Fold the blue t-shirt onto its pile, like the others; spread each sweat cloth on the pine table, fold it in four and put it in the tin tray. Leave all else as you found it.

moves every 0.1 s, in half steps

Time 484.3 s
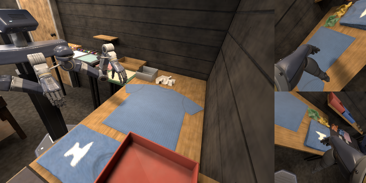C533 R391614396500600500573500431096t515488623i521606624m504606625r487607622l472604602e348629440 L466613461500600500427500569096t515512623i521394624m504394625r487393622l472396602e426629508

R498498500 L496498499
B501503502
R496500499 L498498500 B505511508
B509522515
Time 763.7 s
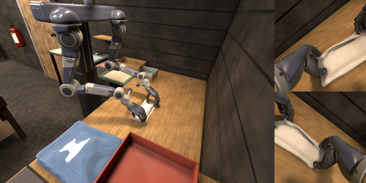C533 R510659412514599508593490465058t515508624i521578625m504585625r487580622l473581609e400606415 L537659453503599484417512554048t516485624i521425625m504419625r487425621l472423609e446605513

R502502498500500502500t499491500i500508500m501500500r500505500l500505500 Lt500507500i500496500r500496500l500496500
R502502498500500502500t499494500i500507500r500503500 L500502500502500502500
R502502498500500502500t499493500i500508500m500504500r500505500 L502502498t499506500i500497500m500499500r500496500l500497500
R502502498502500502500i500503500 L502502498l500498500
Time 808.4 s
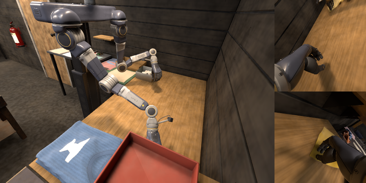C533 R532661346501600490513490401010t515534625i521559625m504559625r488560622l473562609e460594415 L543632506500600500460500592021t515471624i521435625m504435625r487434622l473432609e467608517

R515504568504482501500t500496500
R514504566504482501500
R510504565504480501500t501496500
R506504562502478500500
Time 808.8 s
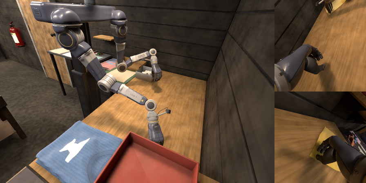C533 R536661360502600493527493404010t515534624i521559625m504559625r488560622l473562609e456597421 L543632506500600500460500592021t515471624i521435625m504435625r487434622l473432609e467608517

R502502541500486500500
hold
hold
Rt500498501
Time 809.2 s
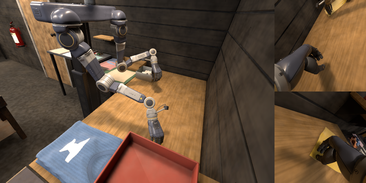C533 R536661365503600493533492406011t515533624i521559625m504559625r488560622l473562609e453598422 L543632507500600500460500592021t515471624i521435625m504435625r487434622l473432609e467608517

R495502505502498500500
R494502529502490500500
R495502556500480500500
R492502570500476500500
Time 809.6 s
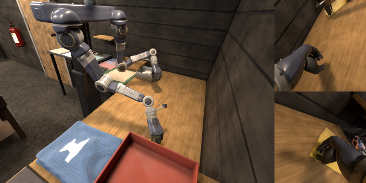C533 R536661371503600494540493409010t515534624i521559625m504559625r488560622l473562609e449600424 L543632506500600500460500592021t515471624i521435625m504435625r487434622l473432609e467608517

R488502573500476500500e457516520
R484502572500476500500
R482504572502476502500
R482504572502476502500
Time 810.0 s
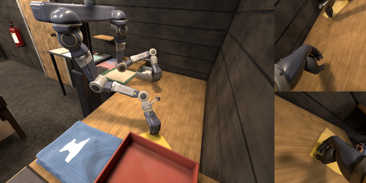C533 R534661387504600494556493417010t515534624i521559625m504559625r488560622l473562609e439604427 L543632507500600500460500592021t515471624i521435625m504435625r487434622l473432609e467607517

R480502573500476500500
R478502573500474500500
R476502571502474500500
R476502571502476500500
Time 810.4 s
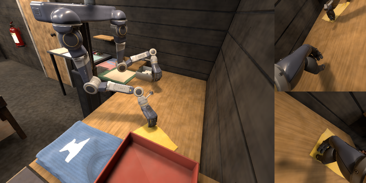C533 R530661402505600495570493429010t515534624i521559625m504559625r488560622l473562609e429606426 L543632507500600500460500592021t515471624i521435625m504435625r487434622l473432609e467607517

R478502569502476500500
R479502567502478500500
R479502567500482500500
R477504567500484500500
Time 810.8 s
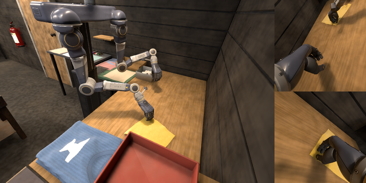C533 R526661415505600496580493440010t515534624i521559625m504559625r488560622l473562609e423607424 L543632506500600500460500592021t515471624i521435625m504435625r487434622l473432609e467607517

R477502567500484502500
R474502568500484502500
R472502568502484500500
R473502566502482500500
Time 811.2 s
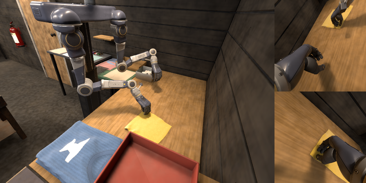C533 R522661430505600496586494450010t515535624i521559625m504559625r488560622l473562609e420608422 L543632507500600500460500592021t515471624i521435625m504435625r487434622l473432609e467607517

R473504566500482500500t501497501
R471502566500484500500
R469502565500484500500
R469502565500484500500
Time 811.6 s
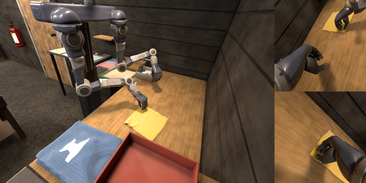C533 R516661446506600497593493463009t515535624i521559625m504559625r488560622l473562609e418608420 L543632506500600500460500592021t515471624i521435625m504435625r487434622l473432609e467607517

R467502567502484500500
R465504564502482500500
R465504563500484500500
R466502559500486502500t502496501
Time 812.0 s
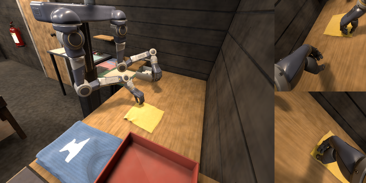C533 R509661460507600498596493474009t515535624i521559625m504559625r488560622l473562609e417608419 L543632506500600500460500592021t515471624i521435625m504435625r487434622l473432609e467607517

R469502553500486502500
R473504544500488500500
R477504534500490500500
R481502527500492500500
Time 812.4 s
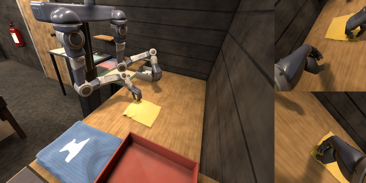C533 R504661469506600499598494483010t515535624i521559625m504559625r488560622l473562609e418608420 L543632507500600500460500592021t515471624i521435625m504435625r487434622l473432609e467607517

R484502519
R489504512500498500500
hold
Rt501496501
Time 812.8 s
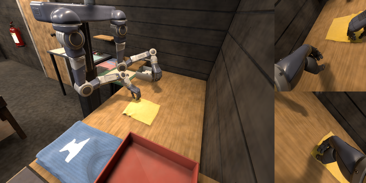C533 R503661472506600499599494485010t515535624i521559625m504559625r488560622l473562609e418608420 L543632506500600500460500592021t515471624i521435625m504435625r487434622l473432609e467607517

hold
R496500499t501493501i500503500m500503500r500503500l500503500 Lt500501500l500499500
R496490499t501492500 L494500497
R494476497t501491500i500504500m500504500r500504500l500503500 L491500494500498500500i500499500m500499500r500499500
R491464492t500494500i500504500m500504500r500504500l500503500 L489502492500496500500
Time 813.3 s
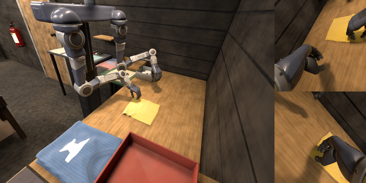C533 R502657472506600499599494485022t516526625i521563625m504563625r488563622l473565610e418608419 L543633506500600500459500591022t514472624i521434625m504434625r487434622l473432609e466608516

R489460484502502498500t499498500i500504500m500504500r500505500l500504500 L488502489500496500500t501501500i500498500m500499500l500499500
R486466467505504497500i500504500m500504500l500505500 L486502487500496500500m500499500
R483476450505506497500t499499499i500504500m500504500r500504500l500505500 L484504487500494500500t500502500m500498500r500498500l500498500
R480482435505508495500t500498500i500504500m500504500r500504500l500504500 L483506484498492502500
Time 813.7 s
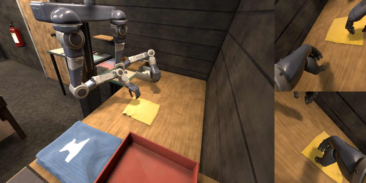C533 R500651463508600501598492481028t515525624i521568625m504568625r488569622l472571610e413608414 L540634503499600500455500589026t515473624i521433625m504433625r487432622l473430609e463608513

R478486424505508495500i500503500m500503500l500503500 L481506482498492502500t500502500i500498500m500498500r500498500l500498500
R477490420503508494500t500496500i500504500m500504500r500504500l500504500e456486445 L479506482500490502500
R477494422503508494500i500504500m500504500 L478508479500490502500t500503500i500497500m500498500r500498500l500498500
R475498428505508497500t500496500i500504500m500504500r500504500l500503500 L474510477500490502500t500502500
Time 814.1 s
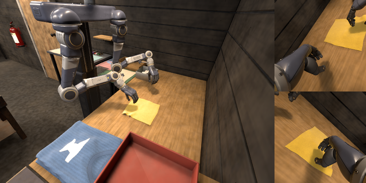C533 R495649446512599504596489475037t515521624i521573625m504573625r488573622l472575610e403605402 L535636499497600498449500586030t515476624i521430625m504430625r487430622l473428609e457607508

R477504430503508496500t500498500 L472510476500488502500t500503500i500498500m500498500r500497500l500497500
R476508434503508496500 L472510476498488502500m500498500
R476510436503508496500 L474510477498488502500t500503500i500498500m500497500r500497500l500497500
R477512440503508494500 L474512477500488502500m500498500e465488461
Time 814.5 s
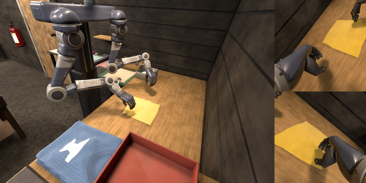C533 R491651433515599506594488469040t515520624i521574625m504575625r488575622l472576610e393599394 L530638494496600497442500581035t515478624i521429625m504428625r487427622l473426609e449605501

R480514447503508496500e469476470 L472512476498488502500t500503500i500497500m500498500r500498499l500498500
R484512458 L474512477498488502500
R489512473500502498500 L474512477500488502500m500498500r500499500l500498500
R494524487500502498500 L472512476498488502500
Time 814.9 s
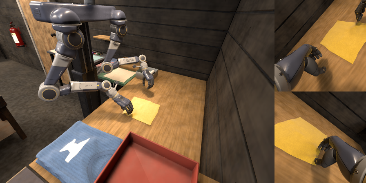C533 R487654423517598507593486466040t515520624i521574625m504575625r488575622l472576610e387595389 L524641488495600496434500575040t515481624i521426625m504426625r487425622l473423609e440601492

R496532497 L470512476498490502500t500501500i500499500r500499500
R500528502 L469510473498490500500
R500518502 L467510469498490500500m500499500r500499500l500499500
R498512502 L465510469498490500500
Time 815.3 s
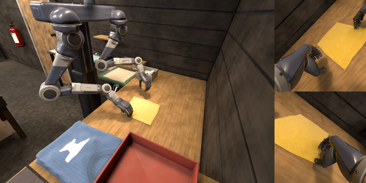C533 R487660423517598507593486465040t515520624i521574625m504575625r488575622l472576610e387596390 L517644481495600493428501569042t515481624i521425625m504425625r487424622l473422609e431595485

R498508502 L465510471496490499500t500501500i500499500r500499500e458458463
R495504503 L465512471496490499500e466454453
R491502504 L469514472498488500500m500499500l500499500e474450446
R487502504 L472512474498490500500e482450448
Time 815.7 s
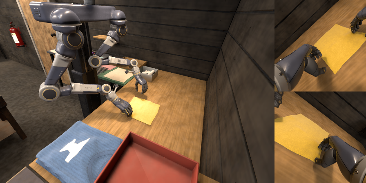C533 R486660424517598507593486465038t515521624i521574625m504575625r488575622l472576610e387596390 L510646474496600491422503563043t514482624i521424625m504424625r487424621l473421609e423585476

R485502505t500497500 L474512477498490502500t501501500i500499500r500499500e485456462
R484502507 L479514482498490502500e486468479
R484500507 L484514487498492500500t500501500l500499500e486478487
R489500506t500496501 L489514492498492500500t500501500
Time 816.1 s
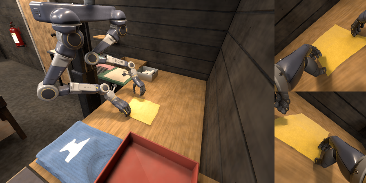C533 R483660425517598507593486465039t515521624i521574625m504575625r488575622l472576610e385595389 L506649470496599489418503557044t515483624i521423625m504423625r487423621l472421609e420577470

R493500503t500494501i500502500m500502500r500502500l500503500 L493514495498492500500
R496494501t500494501 L494514499498494500500
R500486502t499493500i500502500m500502500r500502500l500503500 L498512502
R507482503501500506500 L500512502
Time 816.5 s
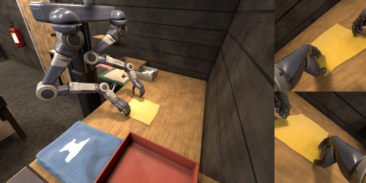C533 R483658425516598507593487465048t515514625i521576625m504577625r488577622l472579610e385594389 L505652470497599488416504554045t515483624i521423625m504423625r487423621l472420609e419576469

R513480507504500513500t500500499i500501500m500501500 L500514502
R511482508506500513500t500503500 L500512502
R507484507504500509500 L500510502
hold
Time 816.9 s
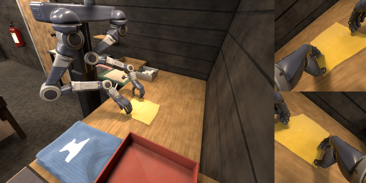C533 R485655426509599510593496465047t515516624i521577625m504577625r488577622l472580610e388596390 L505655470497599488416504554045t515483624i521423625m504423625r487423621l472420609e419577470

R499496504
R500498502
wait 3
L500500502
L502500502
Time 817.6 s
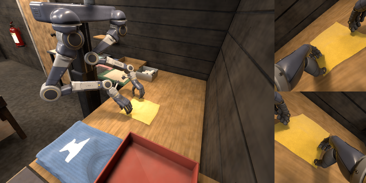C533 R485655426508599510594496465046t515516625i521577625m504577625r488577622l472580610e388596390 L505655470497599488416504554045t515483624i521423625m504423625r487423621l472420609e420577470

hold
L500500502
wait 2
R493514505t500501500 L495514503
R486528508e501496494 L493528505e504506503
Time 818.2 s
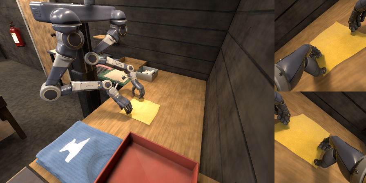C533 R485655426508599510593496465046t515516625i521577625m504577625r488577622l472580610e388596390 L505655470497599488416504554045t515483624i521423625m504423625r487423621l472420609e420578471

R489526506 L495526505
R497520504 L500518502
R500514502 L500514502
R500506502 L500508502
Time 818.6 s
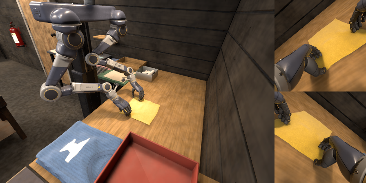C533 R483661427508599510594496465045t515517625i521577625m504577625r488577622l472580610e388596390 L505661470497599488416504554045t515484624i521423625m504423625r487423621l472420609e421579472

hold
R500504500m500499500
Rt500502500i500497500m500497500r500498500l500498500 Lt500497500i500502500m500502500r500502500l500503500
Rt500507499m500498500r500495500l500494500 L500504500t500494500r500506500l500506500
Rt501514498i500494499m500497499r500495500 Lt500487498i499506499m500503499
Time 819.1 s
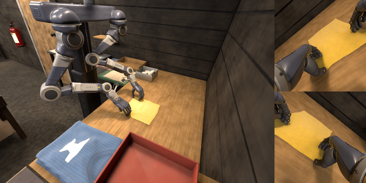C533 R483661427508599510594496465042t515518624i521575625m504576625r488575622l472577610e388596390 L505661470497599488416504554043t515482624i521425625m504424625r487425621l472423609e421579472

Rt501518497i500492499m500496499r500495500l500495500 Lt501482497i499508499m500505499l500504500
Rt501514497i500492499m500495499r500496500l500497500 Lt501485497i500508499m500505499r500503500l500503500
Ri500494499m500495500r500496500l500496500 L500502500t501490498i500506500m500505500r500504500l500504500
R502500500t500503500m500495500r500496500l500496500 L500502500t500496499i500504500m500505500r500505500l500505500
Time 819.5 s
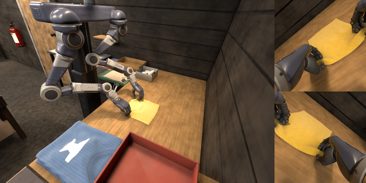C533 R483661427508599510594496465018t516535621i521566624m504571624r488569622l472572610e388596390 L505661470497599488416504554019t517465621i521433624m504429624r487430621l472428610e421580472

Rt500500501i500498500r500496500l500496500 L500502500498500500500i500503500m500505500r500505500l500505500
Rt500500501i500498500m500497500r500497500l500497500 Li500503500m500504500r500504500l500504500
R502500502498500498500t500503499i500497500m500497500r500497500l500497500 L500502500t499500501m500503500r500503500l500503500
R502500500t500505499i500496500m500496500r500497500l500497500 L502502500500500500500t500498500i500502499m500503500r500503500
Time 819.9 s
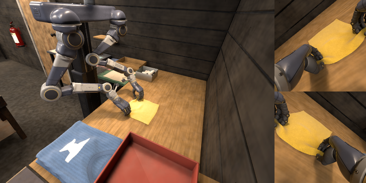C533 R484661427509599510593495465014t516536622i521564624m504567624r488565622l472567610e388597390 L505661470498599487416505554013t516463621i521437624m504433624r487435621l472434610e421580472

R502500500t500507498i500495499m500496500 Lt500494499i500504499m500504500l500502500
R502500500t500506498r500497500l501497500 L500502502498500498500t500493498i500504499m500504500r500502500l500502500
Rt500506498i500496499m500496499r500497500l501497500 L500502500r500502500l500502500e503498494
R502500500498500498500 Lt500495499i500504500m500504500r500503500l500503500e509496485
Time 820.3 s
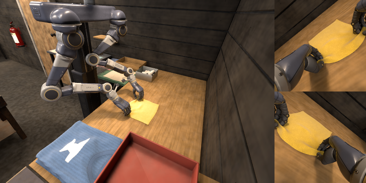C533 R484661427509599509593494465006t516541621i521560623m504564624r488562622l473564610e388597390 L506661469499599486416507554006t517459621i521440623m504437624r487438621l472436610e421580472

L500502500500500500500
R502502500498500498500t500505499i499496500m500497500r500499500l500499500 L502502500498500498500t500494498i500504499
Lt500493498i500505499m500504499r500503500l500502500
R502500502499500496500t500506498i500495499m500497500r500499500l500498500 L500502500498500498500l500502500
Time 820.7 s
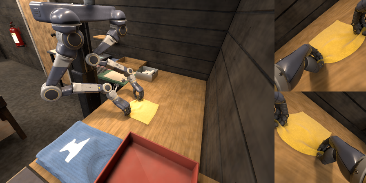C533 R485661426511599508593492465005t517541621i521559624m504562624r488560622l473562610e388597391 L506661469500599486416508554004t517459621i521441624m504439624r487441621l472439610e421580471

R502500500t500508497i500495498m500497499r500498500l500498500 L500502500498500498500
R502502500500500498500i500495498m500497499l500498500 L500502502498500498500t500492497i500506498m500504499r500501500l501502500
Lr500501500
hold
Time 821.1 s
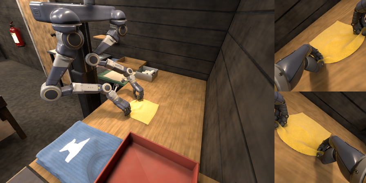C533 R485661426513599508593490465003t517541621i521559624m504560624r488558622l473560610e388597391 L506661469502599485416510554003t517459622i521441625m504440625r487444621l473442610e421580472

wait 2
Lt500491497i499507498m500504499r500501500
Rr500499500
Rm501498500 Ll500501500
hold
Ri500494499 Lr500501500
Rm500498499l500499500
Rt500508497
Rt500509497m500497499r500499500 Lm500504499
Ri499494498
Rl500499500
hold
Rt500509497 Lt500490497
hold
Li500508497m501505498l500501500
Rt500509497i500493498 Lr500501500
Rr500499500
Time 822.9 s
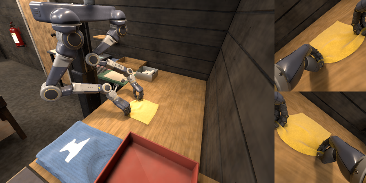C533 R485661426513599508593490465003t517541622i521559625m504560624r488556622l473558610e388597391 L506661469502599485416510554003t517458622i521441625m504440625r487445621l473443610e421580472

hold
Rt500510496m500496499l500499500 L500502500
R500498500 L500500500500500502500
R500492500502500502500 L500492500501500504500
R502482498503500507500i499492497 L502482498503500507500
R504472499504500511500r500499500 L506472499504500509500
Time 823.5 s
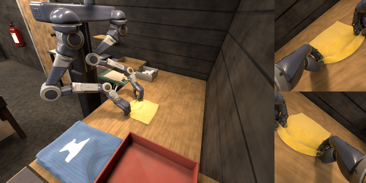C533 R485659426511599509593493465002t517542622i521559625m504558624r488555622l473557610e388597390 L507659469499599486416507554002t517458622i521441625m504441625r487445622l473444609e421579470

R511464498506500513500 L509466496506500513500t500490496e520488469
R515458495508500514500 L513460494507500516500e527488465
R520458490507500516500 L522458492507500516500e531494467
R525460489507500516500 L526460491507500516500e536500470
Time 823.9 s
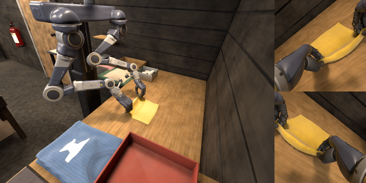C533 R488651424500599515593505465001t516541622i520558625m504558624r488554622l473557610e391599393 L510651467488599491416495554002t517459622i521441625m504441625r487445622l473444609e427577464

R529464487507500516500 L529464489507500516500e538510481
R533468486507500518500 L531468486507500516500e537524499
R524476490506500513500 L526476491508500514500e527526507
R511490498 Le513514505
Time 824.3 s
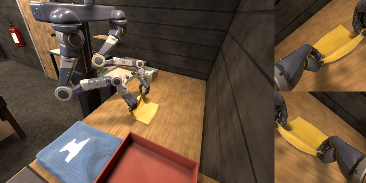C533 R494644422489597520592518465001t516541622i520558625m504557624r488554622l473557610e400604404 L516644465477597497417482553002t517459622i521441625m504441625r487445621l473444609e434581462

R500498500
R496498499500500500500
hold
hold
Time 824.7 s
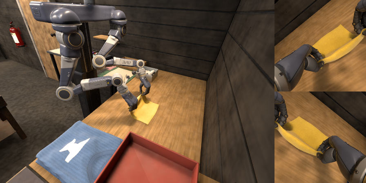C533 R494644421488597521592518465001t516541622i520558625m504557624r488554622l473557610e400605404 L516644465476597497417481553002t517459622i521441625m504441625r487445621l473444609e435581462

hold
Le491520527
Le483538554
Le483542564
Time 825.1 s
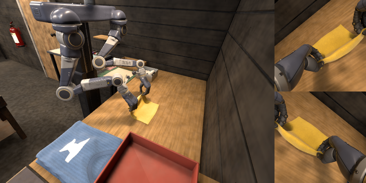C533 R494644421488597521592519465001t516541622i520558625m504557624r488554622l473557610e400605404 L516644465476597498417481553002t517459622i521441625m504441625r487445621l473444609e433585468

Le489540565
R500500502 Le494536564
Le498534563
Le500530563
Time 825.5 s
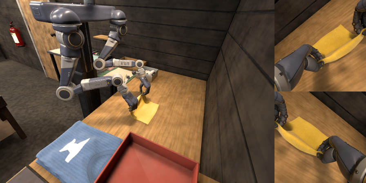C533 R494644422488597520592518465001t516541622i520558625m504557624r488554622l473557610e401605404 L516644465477597497417481553002t517459622i521441625m504441625r487445621l473444609e431593482

Le504526562
Le507524558
Le510522555
Le510518553
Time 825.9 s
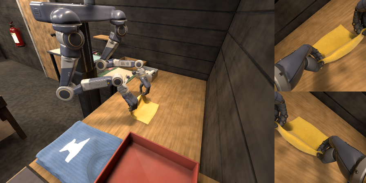C533 R494644422488597520592518465001t516541622i520558625m504557624r488554622l473557610e400605404 L516644465477597497417482553002t517459622i521441625m504441625r487445621l473444609e432599495

R500498500 L502498500e517516550
R516492493503500507500 L516492493503500507500e549528550
R532486484506500513500 L529486485506500513500e592538551
R540488481509500516500 L540488483507500516500
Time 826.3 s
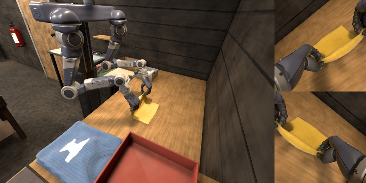C533 R498642420484596523591524466001t516541622i520558625m504557624r488554622l473557610e407607412 L519642463472596499418477553003t517459622i521441625m504441625r487445621l473444609e444605506

R540494481509500516500 L542494484509500518500
R538500481507500516500 L540500485509500518500
R536506481507500516500 L536506485507500516500
R534510482507500516500e591478555 L534512482507500516500
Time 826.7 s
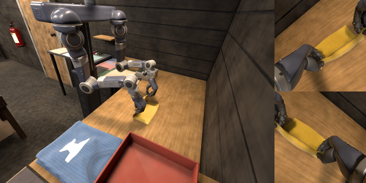C533 R506642416473592529588536468001t516541622i520558624m504557624r488554622l473557610e426606429 L527642460461592505422464551003t517459623i521442624m504441625r487445621l473444609e471607518

R532516482507500516500 L534516484507500516500
R532524484507500516500 L531522486507500516500
R527530485507500516500 L527528487507500516500
R521534488507500516500 L523532488508500514500
